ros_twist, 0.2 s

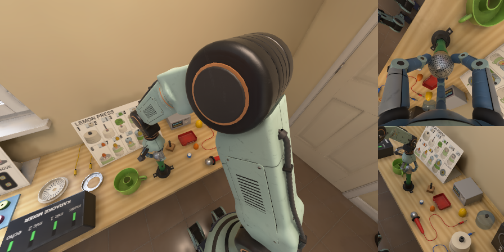R 403 152 190, 0 0 -100, 97 23 0, 43, tips 0 -30 146, 25 15 145, -26 15 146. Base. Camera 45 172 734, 61 -33 -72, -47 -88 0

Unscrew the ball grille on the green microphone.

twist: {linear: {x: 0.000, y: 0.000, z: 0.000}, angular: {x: 0.00, y: 0.00, z: 2.19}}
gripper: {position: 0.029}
thumb: {thumb_x: 0.000, thumb_y: 0.000, thumb_z: 0.000}
index: {index_x: 0.000, index_y: 0.000, index_z: 0.000}
middle: {middle_x: 0.000, middle_y: 0.000, middle_z: 0.000}
cmd_vel: {linear: {x: 0.000, y: 0.000}, angular: {z: 0.00}}
